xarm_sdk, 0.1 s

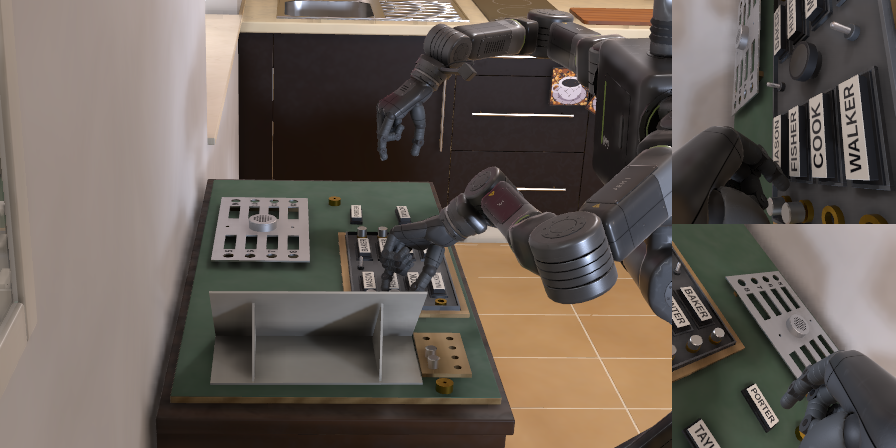R 407 -297 144, 1 0 -100, 90 43 1, 35, tips 15 12 125, 15 81 126, 6 44 74, -10 40 66, -21 39 59. L 438 121 45, 43 32 -84, -61 79 -1, 24, tips 15 -20 125, 15 -74 126, 6 -44 74, -10 -41 66, -22 -40 59. Base. Camera 607 1761 804, -4 -93 -37, -100 3 3
right.set_servo_cartesian([407.1, -297.4, 143.9, 179.7, 0.0, 115.4])
right.set_gripper_position(308)
right.move_thumb(14.8, 12.5, 124.6)
right.move_index(15.3, 80.9, 125.7)
right.move_middle(6.0, 43.5, 74.3)
right.move_ring(-9.7, 40.4, 65.8)
right.move_little(-21.4, 38.9, 59.5)
left.set_servo_cartesian([438.1, 120.7, 44.9, -179.2, 32.4, -141.6])
left.set_gripper_position(216)
left.move_thumb(14.6, -19.6, 124.8)
left.move_index(15.0, -74.3, 126.0)
left.move_middle(6.2, -43.7, 73.6)
left.move_ring(-9.9, -40.8, 65.6)
left.move_little(-21.7, -39.6, 58.7)
base.move(0.0, 0.0, 0.0)

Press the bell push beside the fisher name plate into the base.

right.move_thumb(14.9, 11.7, 124.7)
right.move_index(15.3, 81.1, 125.7)
right.move_middle(5.7, 43.7, 73.9)
right.move_ring(-9.8, 40.3, 65.6)
right.move_little(-21.3, 38.9, 59.2)
left.set_servo_cartesian([436.0, 126.5, 58.8, -179.3, 29.9, -141.7])
left.set_gripper_position(218)
left.move_thumb(14.6, -19.9, 124.8)
left.move_index(15.0, -74.1, 125.9)
left.move_middle(6.2, -43.7, 74.2)
left.move_ring(-9.9, -40.1, 65.8)
left.move_little(-20.7, -39.7, 59.1)
base.move(0.1, 0.0, 0.0)
